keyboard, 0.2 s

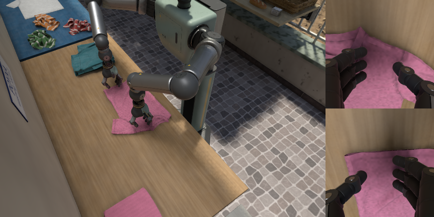R -321 1006 1032, 1 100 0, 83 -1 56, 41, tips 0 -30 145, 23 29 147, 0 29 146, -23 29 147. L -124 1006 736, 1 100 0, -83 1 -55, 42, tips 0 31 145, 23 -29 147, 0 -29 147, -23 -29 147. Base. Camera 1898, -1 77 64, 100 1 0

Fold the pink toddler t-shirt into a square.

R> d1 f12 s1 L> f12
